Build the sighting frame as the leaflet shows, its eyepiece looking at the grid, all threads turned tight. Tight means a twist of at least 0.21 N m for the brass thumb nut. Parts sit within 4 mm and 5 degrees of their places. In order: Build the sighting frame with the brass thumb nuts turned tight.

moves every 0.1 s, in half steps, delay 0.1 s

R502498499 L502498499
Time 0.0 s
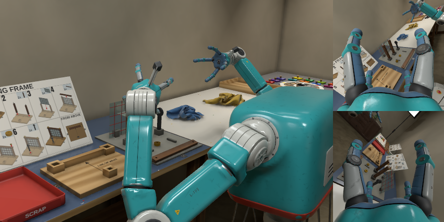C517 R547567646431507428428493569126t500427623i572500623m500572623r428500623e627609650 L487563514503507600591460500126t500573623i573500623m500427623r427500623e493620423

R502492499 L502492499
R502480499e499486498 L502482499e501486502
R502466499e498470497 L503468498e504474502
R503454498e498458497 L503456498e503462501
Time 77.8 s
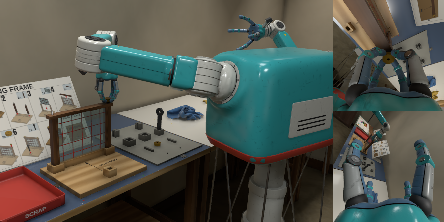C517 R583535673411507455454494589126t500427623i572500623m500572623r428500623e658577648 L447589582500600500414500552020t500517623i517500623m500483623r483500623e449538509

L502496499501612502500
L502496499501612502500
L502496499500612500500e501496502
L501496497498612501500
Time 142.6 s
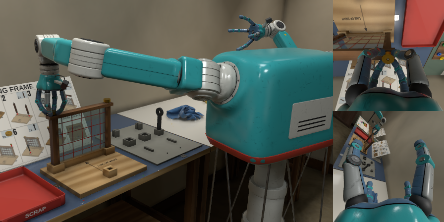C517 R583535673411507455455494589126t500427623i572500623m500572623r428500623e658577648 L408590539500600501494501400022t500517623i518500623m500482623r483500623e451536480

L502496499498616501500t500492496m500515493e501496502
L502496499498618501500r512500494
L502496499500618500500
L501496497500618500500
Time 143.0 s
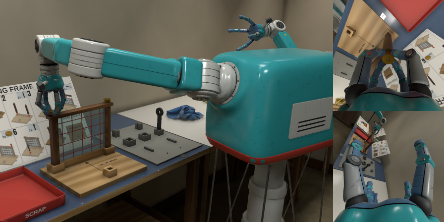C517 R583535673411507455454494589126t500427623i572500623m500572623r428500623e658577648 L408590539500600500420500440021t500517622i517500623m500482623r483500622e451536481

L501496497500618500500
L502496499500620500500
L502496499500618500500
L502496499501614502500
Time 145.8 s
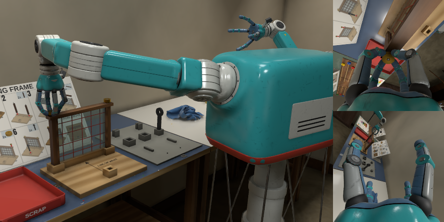C517 R583535673411507455454494589126t500427623i572500623m500572623r428500623e658577648 L408590539500600500583500556020t500517622i517500623m500483623r483500622e451538480

Li480499489m502519490r517499491
Li480499489m502519490r517499491
Li480499489m502519490r517499491
Lt500490496i483499491m502517492r515499493
L502498499t500496498i492500497m501507497r506500497
L502498499500502500500t500501500i501500500m500499500r499500500
Lt500502500i502500500m500498500r498500500
Lt500503500i503500500m500497500r497500500
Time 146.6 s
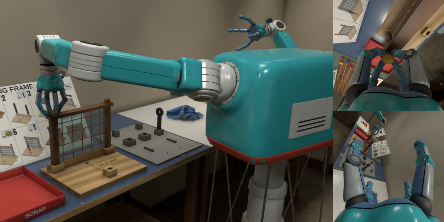C517 R583535673411507455455494589126t500427623i572500623m500572623r428500623e658577648 L408590539500600500581500559023t500518622i519500623m500481623r482500623e451538480

Lt500504500i503500500m500497500r496500500
L502494499t500506500i507500500m500493500r493500500
L505484502t500505500
L512472510501496502500t500504501
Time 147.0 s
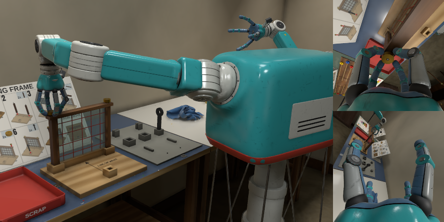C517 R583535673411507455454494589126t500427623i572500623m500572623r428500623e658577648 L408589539500600500581500559034t500523622i523500623m500476623r477500623e451538480

L529462525505492504500m500498500
L547458543507488505500
L567458559511482508500
L582464574512478510500
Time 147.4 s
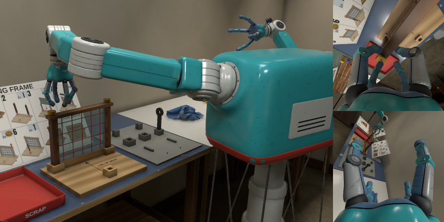C517 R583535673411507455454494589126t500427623i572500623m500572623r428500623e658577648 L416582547496600504576500564040t500526623i527500623m500473623r474500623e451536480

L588468580512476510500
L589470584514476509500
L589476584516474510500
L592482585515474508500e492498558
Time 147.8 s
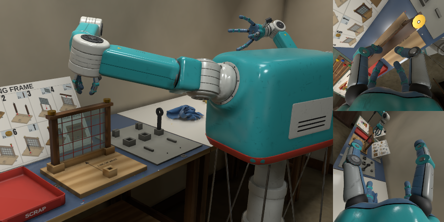C517 R583535673411507455455494589126t500427623i572500623m500572623r428500623e658577648 L434575565487598512564499577040t500526623i527500623m500473623r474500623e450535486

L592490585517476507500
L592500585517476507500
L591512583517476507500
L589520582517476507500
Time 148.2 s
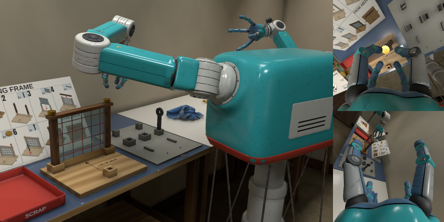C517 R583535673411507455455494589126t500427623i572500623m500572623r428500623e658577648 L456575587477595522547491588040t500526623i527500623m500473623r474500623e449537506

L588530580519478506500
L588538580521478505500
L584546578520476503500
L583550576520478503500
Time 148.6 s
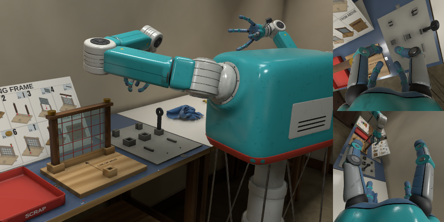C517 R583535673411507455455494589126t500427623i572500623m500572623r428500623e658577648 L472582603470591529534481592040t500526623i527500623m500473623r474500623e451541522

L582556574521478505500
L581560573521478505500
L578560572522480502500
L576560571522480502500
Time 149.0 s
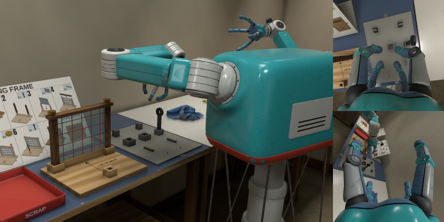C517 R583535673411507455455494589126t500427623i572500623m500572623r428500623e658577648 L490595620461585537519469593040t500526623i527500623m500473623r474500623e460550544

L563558564519484501500
L545556555514488501500
L519550544510492502500
L498546535507496501500
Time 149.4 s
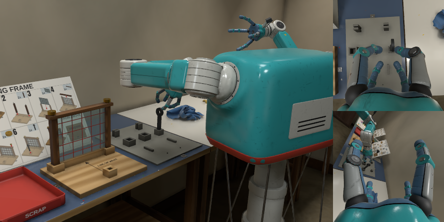C517 R583535673411507455455494589126t500427623i572500623m500572623r428500623e658577648 L501608634456580542509458590040t500526623i527500623m500473623r474500623e473560558

L486540525
L482536518
L486524512500500500500
L492514506
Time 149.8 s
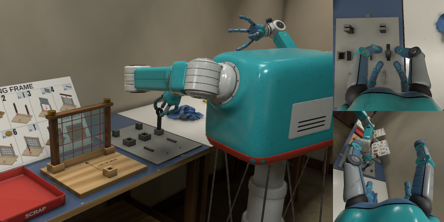C517 R583535673411507455455494589126t500427623i572500623m500572623r428500623e658577648 L498617639455579543508456589040t500526623i527500623m500473623r474500623e477565560

L497504504
hold
hold
hold
hold
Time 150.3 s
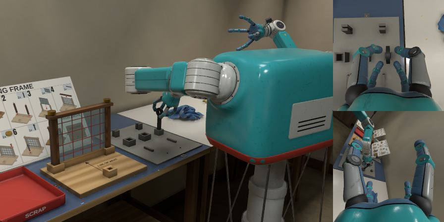C517 R583535673411507455455494589126t500427623i572500623m500572623r428500623e658577648 L497619640455579543508456589040t500526623i527500623m500473623r474500623e477567560

L499496498t500494500i495500500m500506500r504500501
L498496501500498500500
L496496502t500494500i495500500m500506500r505500500
L496496502500498500500t500494500i495500500m500506500r506500500
L495496503t500494500i495500500m500506500r506500500
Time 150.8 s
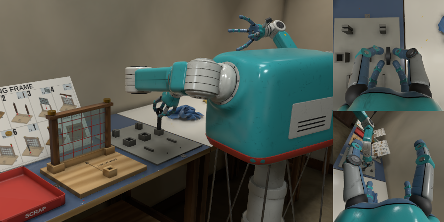C517 R583535673411507455454494589126t500427623i572500623m500572623r428500623e658577648 L497618641455579542507456590029t500521623i522500623m500478623r477500624e478566561

Lt500494500i495500500m500506500r506500500
L500496500t500494500i494500500m500506500r506500500
Lt500494500i494500500m500506500r506500500
Lt500494500i494500500m500506500r506500500
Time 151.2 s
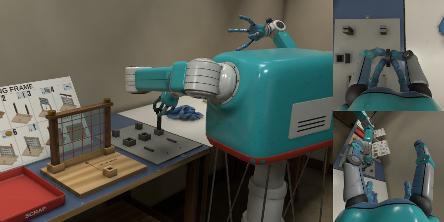C517 R583535673411507455454494589126t500427623i572500623m500572623r428500623e658577648 L496618641455579542507456590015t500513624i517500623m500485624r484500624e478566561

Lt500499499i499500499m500502499r507500499
Lt500491495i489500494m500512494r511500494
Lt500478485i471500479m500530478r528500479
Lt500469475i460500463m500541461r538500462
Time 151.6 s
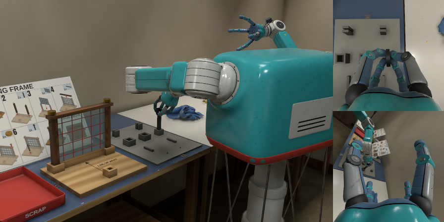C517 R583535673411507455454494589126t500427623i572500623m500572623r428500623e658577648 L496618641455579542507456590010t500511624i515500623m500487624r488500624e478566561

Lt500468472i459500458m500542454r539500459
Lt500469473
Lt500470473i459500459m500542455
hold
L501488497
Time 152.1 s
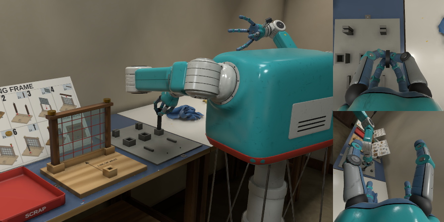C517 R583535673411507455455494589126t500427623i572500623m500572623r428500623e658577648 L496618641455579542507456590006t500508622i512500622m500488623r491500622e478566561

L501476497
L499456498
L499442494500504500500
L494434480500512500500
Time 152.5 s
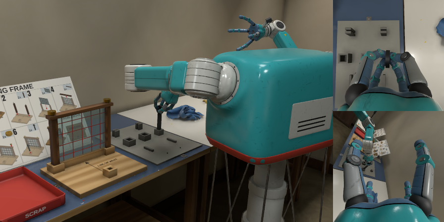C517 R583535673411507455454494589126t500427623i572500623m500572623r428500623e658577648 L496614641455579542507456590006t500508622i512500622m500488623r491500622e477564561

L488438464500522500500
L478446441498536501500
L473456424498548501500
L468462413498554501500e418464387
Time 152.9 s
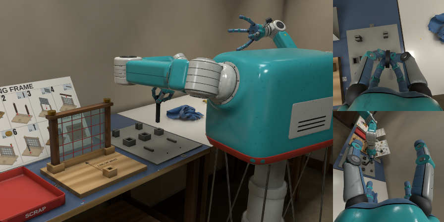C517 R583535673411507455454494589126t500427623i572500623m500572623r428500623e658577648 L493601634462579549522457587006t500508622i512500622m500488623r491500622e467556552

L466466405498558501500
L464470401498562501500
L463472400498564501500t500471475i460499459m501542454r538499460
L463476400498564501500
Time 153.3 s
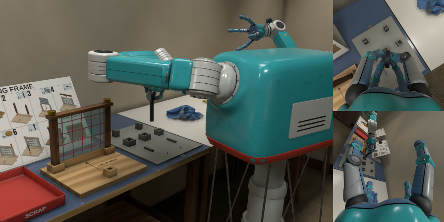C517 R583535673411507455454494589126t500427623i572500623m500572623r428500623e658577648 L486594614485579559558458570006t500508622i512500622m500488623r491500622e451549524

L463482400496562502500
L463490404496560502500
L463494413497556499500
L462500414499552498500
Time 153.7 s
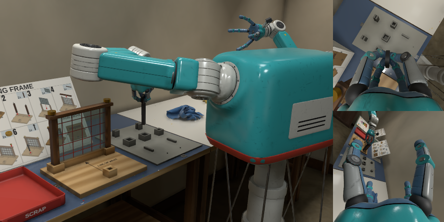C517 R583535673411507455454494589126t500427623i572500623m500572623r428500623e658577648 L479591593511581558584461538006t500508622i512500622m500488623r491500622e448541494

L459506404500552500500t501471475i460499459m501542453r538499460
L457512396500548500500
L455520393498536501500
L454524391498524501500
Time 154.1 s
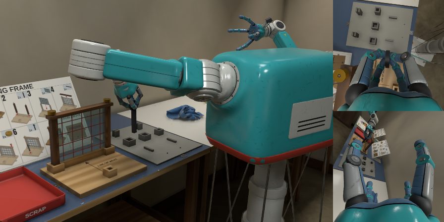C517 R583535673411507455454494589126t500427623i572500623m500572623r428500623e658577648 L471593572532581549592461504006t500508622i512500622m500488623r491500622e453536474

L457528392500514500500t501471475i460499459m501542453r538499460
L458532394t501471475i460499459m501542453r538499460
L462532402t501471476i460499459m501542453r538499460
L467532416t501471476i460499459m501542453r538499460
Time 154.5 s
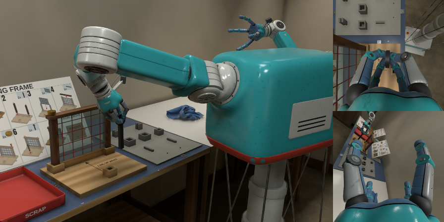C517 R583535673411507455454494589126t500427623i572500623m500572623r428500623e658577648 L462599548537581545592461494006t500508622i512500622m500488623r491500622e462527461

L475530439t501471475i460499458m501542452r538499460
L485526463t501471476i460499459m501542452r538498460
L493520483t501471476i460498459m501542452r538498460
L499512494498500501500t501472476i460498459m501542452r538498460
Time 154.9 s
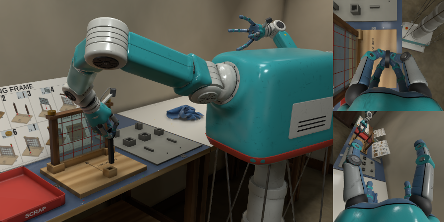C517 R583535673411507455454494589126t500427623i572500623m500572623r428500623e658577648 L456606535537581545592461494006t500508622i512500622m500488623r491500622e466524457

Lt501472476i460498459m501542452r538498461
L502500499t501472476i460498459m501542452r538498461
Lt501472476i460498459m501542452r538498461
Lt501472476i460498458m501542451r538498460
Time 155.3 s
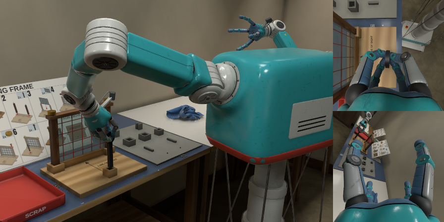C517 R583535673411507455455494589126t500427623i572500623m500572623r428500623e658577648 L456608534537582544592461494006t500508622i512500622m500488623r491500622e466524457

Lt501472476i460498458m501542451r538498460
Lt501472477i460498459m502542452r538498461
Lt501472477i460498459m502542452r538498461
Lt501472477i460498459m502542451r538498461
Lt501472477i460498459m502542451r538498461
L500500500501496502500t501472477i460498459m502542451r538498461
L502502499502494504500t501472477i460498459m502542451r538498461
L502506499502494504500t501472477i460498459m502542451r538498461
L502508499501494502500t501472477i460498459m502542451r537498461
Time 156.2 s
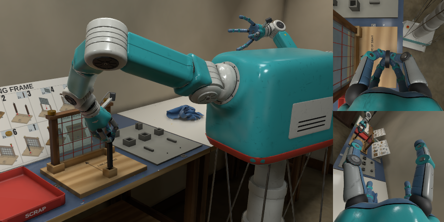C517 R583535673411507455455494589126t500427623i572500623m500572623r428500623e658577648 L456609534535582546593463496006t500508622i512500622m500488623r491500622e466524457

L502508499t501472477i460498458m502542450r537498461
L502508499t501472477i460498458m502542450r537498461
L502510499t501472477i460498458m502542450r537498461
L500510500t501472477i460498458m502542450r537498461
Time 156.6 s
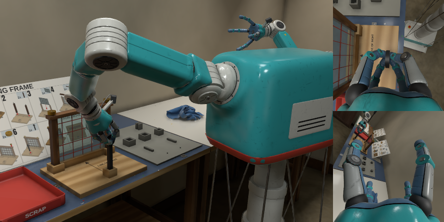C517 R583535673411507455455494589126t500427623i572500623m500572623r428500623e658577648 L456611534533582547593463498006t500508622i512500622m500488623r491500622e465525457

L499508498t501472477i460498458m502542450r537498461
L499508498t501473478i460498459m502542450r537498462
L502510499t501473478i460498459m502542450r537498462
L502510499t501473478i460498459m502542450r537498462
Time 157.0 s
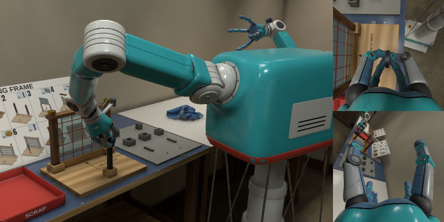C517 R583535673411507455455494589126t500427623i572500623m500572623r428500623e658577648 L456614534533582547593463498006t500508622i512500622m500488623r491500622e465526458

L502508499t501473478i460498459m502542450r537498462
L500508500t501473478i460498459m502542450r537498462
L500506500t501473478i460498458m502542449r537498462
L501504497t501473478i460498458m502542449r537498462
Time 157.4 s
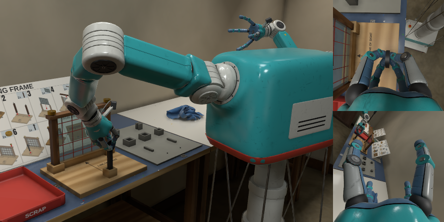C517 R583535673411507455455494589126t500427623i572500623m500572623r428500623e658577648 L456616534533582547593463498006t500508622i512500622m500488623r491500622e464527459

L501498497t501473478i460498458m502542449r537498462
Lt501473478i460498458m502542449r537497462
L500498500t501473478i460498458m502542449r537497462
Lt501473478i460498458m502542449r537497462
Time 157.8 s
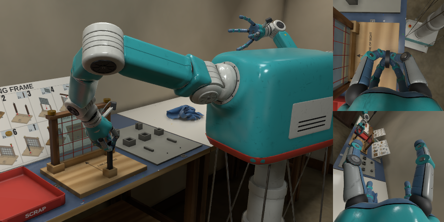C517 R584535673411507455455494589126t500427623i572500623m500572623r428500623e658577648 L456616534533582547593463498006t500508622i512500622m500488623r491500622e464527459

Lt501473479i460498459m502542449r537497463
Lt501473479i460498459m502542449r537497463
Lt501483488i471498478m502533473r526498480
Lt500497499i494500498m500507497r505500498
Lt500501500i501500500m500499500r499500500
Lt500502500i502500500m500497500r497500500
L501498497t500503499i503500499m500497499r495500500
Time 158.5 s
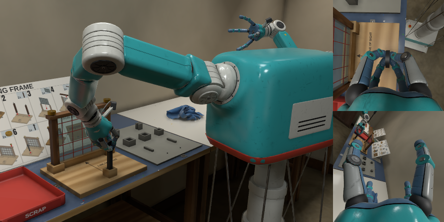C517 R584535673411507455455494589126t500427623i572500623m500572623r428500623e658577648 L456616534534582547593463498009t500509623i513500623m500487624r491500623e464527459

Lt500506499i506500499m500495499r492500500
L500492496t500517500i516500500m500486499r482500501
L495482491t500526500i524500500m500478499r475500500
L489468483t500525501i523500501m500477500r475500501
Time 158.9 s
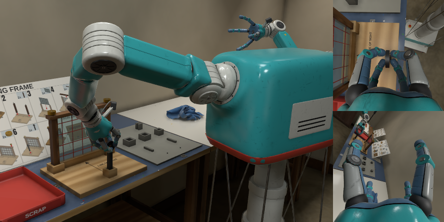C517 R583535673411507455454494589126t500427623i572500623m500572623r428500623e658577648 L456616534533582547593463498024t500518622i520500622m500481623r482500622e464527458

L481448472t500515500i514500500m500484500r484500500
L475428461
L478410453m500497500r497500500
L485404454
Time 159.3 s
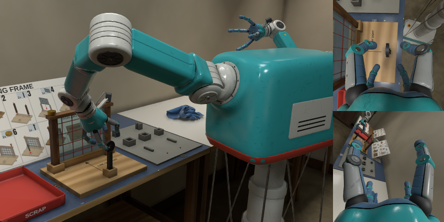C517 R583535673411507455454494589126t500427623i572500623m500572623r428500623e658577648 L452605528533582547593463498069t500542623i541500623m500459623r460500623e470520455

L495408460
L500424470
L503448480
L503468489
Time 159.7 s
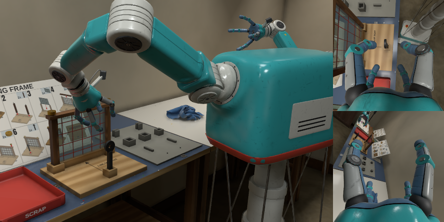C517 R584535673411507455454494589126t500427623i572500623m500572623r428500623e658577648 L450587519533582547593464498070t500542623i542500623m500459623r459500623e481512450

hold
hold
L502498499
hold
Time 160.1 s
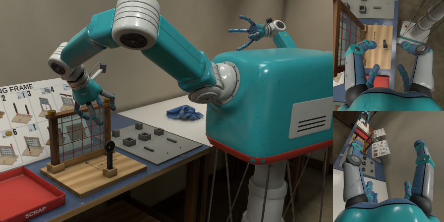C517 R583535673411507455454494589126t500427623i572500623m500572623r428500623e658577648 L451583518533582547593463498070t500542623i542500623m500459623r459500623e483511449

hold
hold
hold
hold
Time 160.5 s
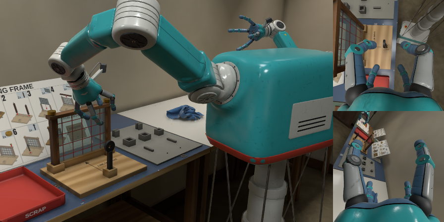C517 R583535673411507455455494589126t500427623i572500623m500572623r428500623e658577648 L451583518533582547593463498070t500542623i542500623m500459623r459500623e483510449

hold
hold
hold
hold
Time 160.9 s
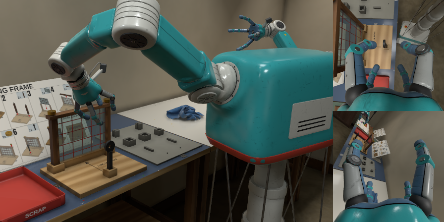C517 R583535673411507455455494589126t500427623i572500623m500572623r428500623e658577648 L451583518533582547593463498070t500542623i542500623m500459623r459500623e483510449

done
